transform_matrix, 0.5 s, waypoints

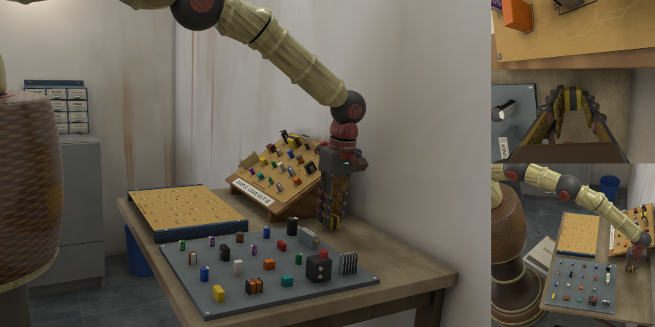R 757 -339 27, 3 10 -99, 96 -29 0, 29. Camera -152 -984 412, 67 71 -23, 73 -68 4
matrix: 0.290 0.957 0.031 0.757 0.951 -0.291 0.100 -0.339 0.104 0.001 -0.995 0.027; gripper: 0.029

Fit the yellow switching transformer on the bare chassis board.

matrix: 0.298 0.954 0.032 0.627 0.949 -0.300 0.099 -0.266 0.104 0.001 -0.995 0.106; gripper: 0.020
